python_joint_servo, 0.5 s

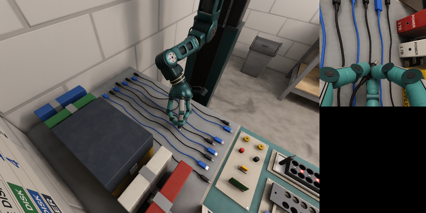R joints 5 -8 99 42 -95 8, 419 117 54, 62 44 -66, 77 -52 37, 6, tips 0 -13 152, 5 3 149, -13 7 152. Torso joints 771. Base. Camera 740 236 542, -53 -36 -77, -59 81 3
arm.servo_j([0.083, -0.134, 1.721, 0.732, -1.660, 0.132])
arm.gripper.move(0.006)
arm.move_thumb(0.000, -0.013, 0.152)
arm.move_index(0.005, 0.003, 0.149)
arm.move_middle(-0.013, 0.007, 0.152)
torso.move(0.771)
base.move(0.000, 0.000, 0.000)

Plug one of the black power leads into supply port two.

arm.servo_j([0.172, -0.097, 1.688, 0.689, -1.344, 0.496])
arm.gripper.move(0.000)
arm.move_thumb(0.000, -0.003, 0.147)
arm.move_index(0.000, 0.001, 0.145)
arm.move_middle(0.001, 0.000, 0.145)
